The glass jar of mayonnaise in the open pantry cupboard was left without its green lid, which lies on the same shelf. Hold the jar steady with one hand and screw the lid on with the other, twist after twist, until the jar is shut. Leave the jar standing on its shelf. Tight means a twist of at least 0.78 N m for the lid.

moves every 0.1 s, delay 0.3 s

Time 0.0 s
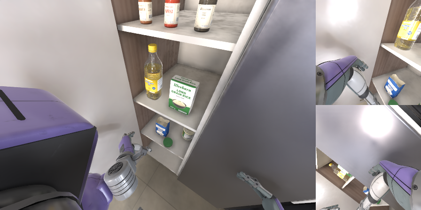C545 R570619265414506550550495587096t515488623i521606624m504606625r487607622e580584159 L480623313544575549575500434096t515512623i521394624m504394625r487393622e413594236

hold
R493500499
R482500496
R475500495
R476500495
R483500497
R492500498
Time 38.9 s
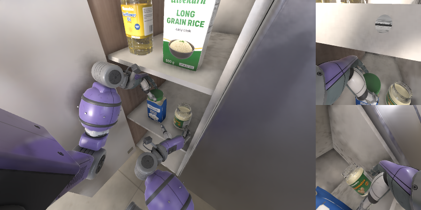C545 R520616327507531595600500492096t515488623i521606624m504606625r487607622e536603225 L497581351560580497494500400045t515495625i515415626m506455563r490457556e442600284

R520498516496496497500e529490518
R520499520e523489519 L501501500500500499500
R520500524500498501500e516490516 L509504496502500499500t499482499
R516500525501496502500e510492512 L519506493504500499500
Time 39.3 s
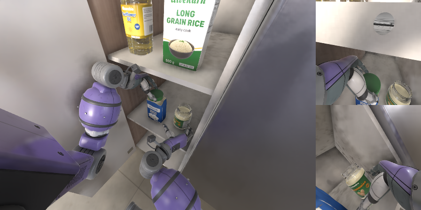C545 R524615330504534594600496497096t515488623i521606624m504606625r487607622e544601229 L497581351560580497494500400045t515495625i515415626m506455563r490457556e442600284

R513500523503496503500e507493510 L525508491505500499500
R508502518503497503500t500502501i500498501m500497500r500497500 L527510491505500498500
R504501510502498502500t500505501i500495501m500495500r500495500 L528510491505500498500
Rt500504501m500495500r500495500 L529509491
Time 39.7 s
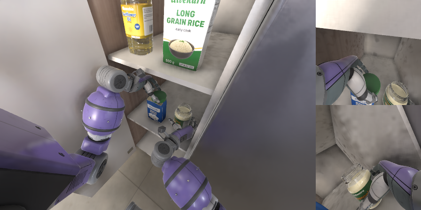C545 R531615340500533594600499501096t515488623i521606624m504606625r487607622e549597235 L504584349561579500494504400045t514495625i515415626m506455563r490457556e445602280

Rt500506501i500494500m500495500r500495500 L530508492502500499500t502482499e507502496
R500500500t500506500i500495500m500495500r500495500 L530508493e504500501
Ri500495500m500495500r500495500 L530508495499499500500e507498505
Rt500504500i500495500m500495500r500495500 L530506496497499501500e509496512
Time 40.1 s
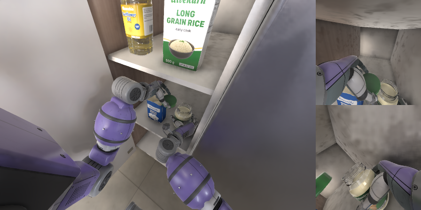C545 R532616343497531595600500503092t515493624i521599625m504601625r488601622e549597236 L516587345563578504494509401045t514495625i515415626m506455563r490457556e450604275

Rt500505500i500495500m500495500r500495500 L527505498496499502500e512495514
Rt500506500i500495500m500495500r500495500 L520504499495499502500
Rt499500500i500499500m500495500r500495500 L513502500
Rt500502500i500499500m500499500r500495500 L506501500
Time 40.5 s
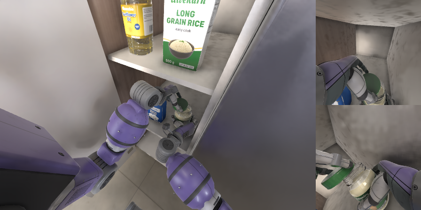C545 R532616343497531595600500503079t515499624i521593625m504594625r488594622e549597236 L528590343561579502496506400045t515495625i515415626m506455563r490457556e453603279

Rt500520501i500490501m500496500r500498500
Rt502540497i500479500m500491500r500496500
Rt503552491i499472498m500486499r500493500
Rt503551490i499472497
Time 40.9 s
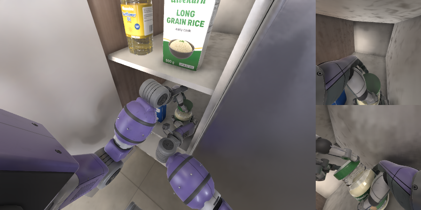C545 R532616343497531595600500503077t515500624i521591625m504592625r488591621e549597236 L531591343561579500496503400045t515495625i515415626m506455563r490457556e457602281

Ri499471497m500486498
hold
L500501500499500501500
L501502500498501501500
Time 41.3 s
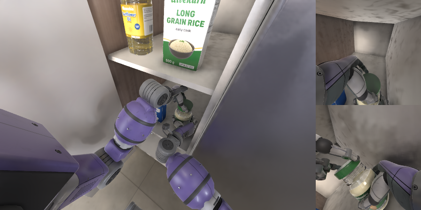C545 R532616343497531595600500503074t515502625i521591625m504592625r487592621e549597236 L531591343561579500496503400045t515495625i515415626m506455563r490457556e457602281

L501503501497502500500
L500504501
L500504501
L501505500
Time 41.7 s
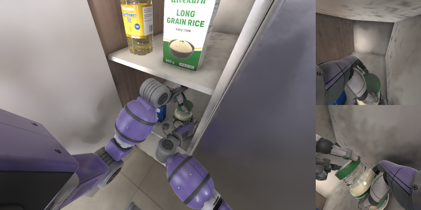C545 R532616343497531595600500503074t515502625i521591625m504591625r487591621e549597236 L531592343560580497494500400045t515495625i515415626m506455563r490457556e457602281

L500506500
R500500500 L500500500
hold
hold
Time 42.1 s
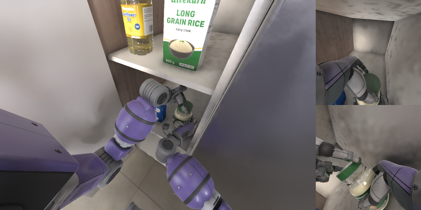C545 R532616343497531595600500503074t515502625i520591625m504591625r487591621e549597236 L531593344561579497494500400045t517495624i515415626m506455563r490457556e457602281

hold
hold
hold
hold
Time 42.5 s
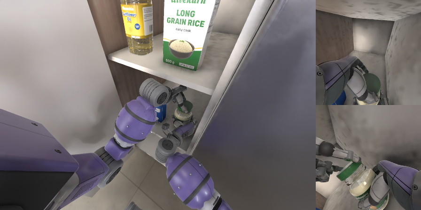C545 R532616343497531595600500503074t515502625i520591625m504591625r487591621e549597236 L531593344560580496494500400045t516495624i515415626m506455563r490457556e457602281

L500500499
hold
L500500498500500501500
L500501499
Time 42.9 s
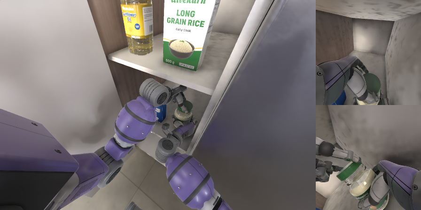C545 R532616343497531595600500503074t515502625i520591625m504591625r487591621e549597236 L531593343560580497494500400044t516495624i515415626m506455563r490457556e457602281

L500502500
L500504500
L500505500
L500505500
